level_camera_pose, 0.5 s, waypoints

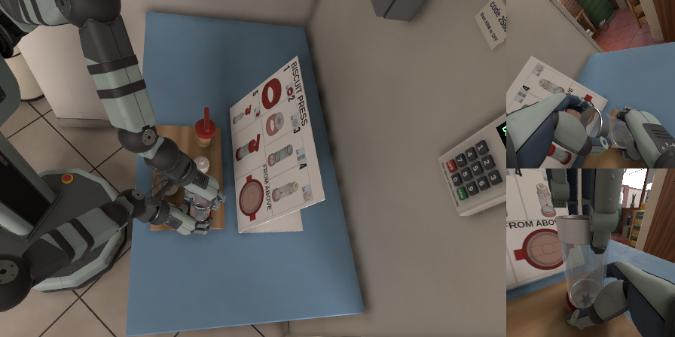R 38 892 295, 55 66 50, 67 0 -74, 55, tips 13 1 105, 20 68 106, 6 70 105, -8 37 47. L 32 789 292, -1 100 1, -99 -1 17, 46, tips 14 -11 104, 20 -68 105, 4 -70 105, -9 -34 53. Base. Camera 917, 18 88 44, 98 -20 0
R509723324555566550567500426055t500500500i500500500m500500500r500500500 L508697323499600501401499517046t500500500i500500500m500500500r500500500 B500500500

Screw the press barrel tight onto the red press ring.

R509723324555566551567501426040t502532497i498483497m499485497 L507697323500600501410499544031t501465490i498519496m500519495r500499496
